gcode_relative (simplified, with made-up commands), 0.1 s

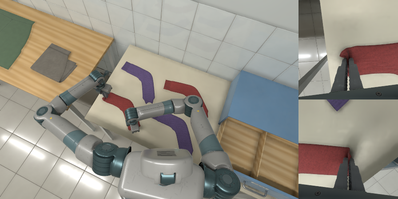R 331 210 14, 0 1 -100, -89 -45 -1, 4. L 515 469 14, 1 0 -100, -14 -99 0, 6. Base. Camera 17 47 1264, 39 8 -92, 21 -98 0

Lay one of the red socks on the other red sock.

T1 G91 G1 X0.6 Y0.6 Z0.0 A0.0 B0.0 C0.0 S5.1
T2 G91 G1 X0.0 Y0.0 Z0.0 A0.0 B0.0 C0.0 S0.5
